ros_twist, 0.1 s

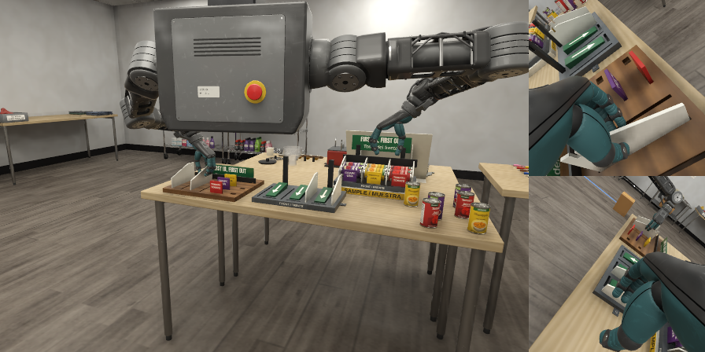R 372 -398 237, 0 0 -100, 14 99 0, 49, tips 15 15 124, 21 79 126, 4 79 125, -13 79 122. L 582 337 78, 2 12 -99, 18 98 12, 19, tips 15 -30 124, 24 -65 125, 7 -64 125, -10 -40 66. Base. Camera -834 -244 431, 95 21 -24, 21 -98 0

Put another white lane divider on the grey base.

right_twist: {linear: {x: 0.000, y: 0.000, z: 0.000}, angular: {x: 0.00, y: 0.00, z: 0.00}}
right_gripper: {position: 0.049}
right_thumb: {thumb_x: 0.000, thumb_y: 0.000, thumb_z: 0.000}
right_index: {index_x: 0.000, index_y: 0.000, index_z: 0.000}
right_middle: {middle_x: 0.000, middle_y: 0.000, middle_z: 0.000}
right_ring: {ring_x: 0.000, ring_y: 0.000, ring_z: 0.000}
left_twist: {linear: {x: 0.000, y: 0.000, z: 0.000}, angular: {x: 0.00, y: 0.00, z: 0.00}}
left_gripper: {position: 0.014}
left_thumb: {thumb_x: 0.001, thumb_y: -0.024, thumb_z: -0.001}
left_index: {index_x: 0.000, index_y: 0.041, index_z: 0.000}
left_middle: {middle_x: 0.000, middle_y: 0.048, middle_z: 0.000}
left_ring: {ring_x: 0.000, ring_y: 0.000, ring_z: 0.000}
cmd_vel: {linear: {x: 0.000, y: 0.000}, angular: {z: 0.00}}
